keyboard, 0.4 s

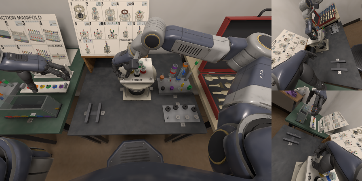R -59 380 329, 0 100 0, -95 0 33, 16, tips 15 31 124, 24 61 125, 6 63 125, -10 43 56, -22 42 51. L -321 326 240, 1 100 0, -86 1 -51, 96, tips 15 11 123, 24 -105 124, 6 -105 125, -10 -40 66, -22 -39 59. Base. Camera 569, 0 84 54, 100 0 0

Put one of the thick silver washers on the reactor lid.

R> a1 f17 x15
